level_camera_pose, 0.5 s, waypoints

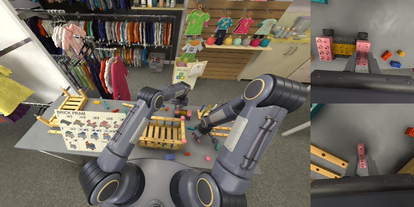R 292 733 286, 0 100 0, -86 0 -51, 22. L 177 693 504, -1 100 0, -98 -1 22, 25. Base. Camera 769, 0 78 63, 100 0 0
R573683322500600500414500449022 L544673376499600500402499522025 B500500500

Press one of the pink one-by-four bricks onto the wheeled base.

R573684321500600500414500449000 L545675376499600500402499522013
